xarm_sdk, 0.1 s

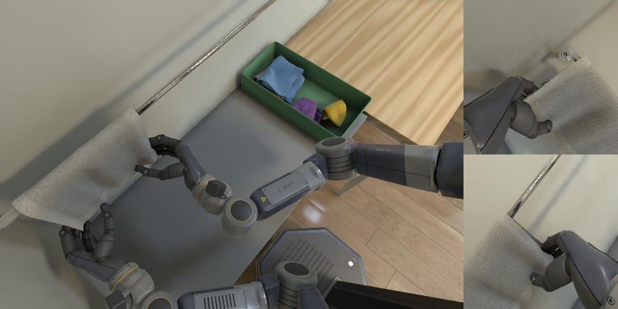R 603 153 285, 77 64 0, 64 -77 1, 35, tips 15 22 125, 21 71 125, 4 72 125, -12 73 122, -27 75 109. L 598 304 273, 81 -58 0, -58 -81 0, 42, tips 15 -18 124, 21 -76 125, 4 -75 125, -12 -74 122, -28 -76 109. Camera 315 171 775, 28 -28 -92, -74 -67 -3
right.set_servo_cartesian([603.1, 153.3, 285.1, 107.1, -89.7, 112.6])
right.set_gripper_position(306)
right.move_thumb(14.9, 22.0, 124.6)
right.move_index(21.0, 71.4, 125.0)
right.move_middle(4.1, 71.8, 125.1)
right.move_ring(-12.4, 72.9, 122.0)
right.move_little(-27.0, 75.1, 109.3)
left.set_servo_cartesian([597.7, 303.6, 272.9, -34.9, -89.8, 179.1])
left.set_gripper_position(376)
left.move_thumb(15.3, -18.4, 124.4)
left.move_index(21.3, -76.3, 125.4)
left.move_middle(4.1, -75.4, 125.4)
left.move_ring(-12.4, -73.8, 121.8)
left.move_little(-27.9, -75.9, 109.2)

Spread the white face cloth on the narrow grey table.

right.set_servo_cartesian([603.2, 154.8, 285.3, 126.2, -89.7, 93.6])
right.set_gripper_position(303)
right.move_thumb(15.1, 21.8, 123.9)
right.move_index(21.0, 71.6, 125.0)
right.move_middle(4.1, 72.2, 124.7)
right.move_ring(-12.5, 73.5, 122.1)
right.move_little(-27.1, 75.7, 109.3)
left.set_servo_cartesian([597.5, 301.8, 275.2, -13.0, -89.9, 157.0])
left.move_thumb(15.1, -17.8, 124.4)
left.move_index(20.9, -74.9, 125.4)
left.move_middle(4.1, -75.6, 125.5)
left.move_ring(-12.4, -76.3, 121.8)
left.move_little(-27.9, -78.6, 109.2)
